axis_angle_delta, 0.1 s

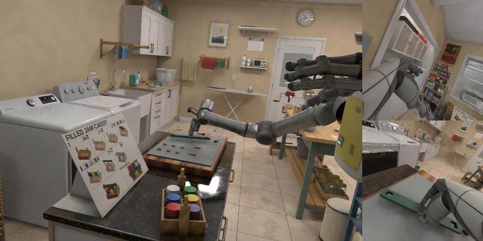R 761 -550 1013, 25 6 -97, 23 -97 0, 10, tips 15 30 134, 17 67 135, 7 47 75, -10 44 67. L 391 469 1435, 86 -37 -34, -49 -78 -40, 104, tips 9 10 133, 25 -112 135, 6 -113 135, -11 -113 131. Base. Camera 498 975 1465, 20 -95 -23, -97 -23 9

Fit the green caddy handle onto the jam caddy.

right position: -0.5 2.7 3.6; rotation: -0.02 0.00 1.00 3.7; gripper: 0.0; thumb: 0.1 1.0 -0.2; index: 0.2 -0.9 -0.2; middle: 0.0 0.0 -0.3; ring: 0.0 0.0 -0.3
left position: 0.0 0.0 0.0; rotation: 0.11 -0.99 -0.08 0.1
base: 0.0 0.0 0.0
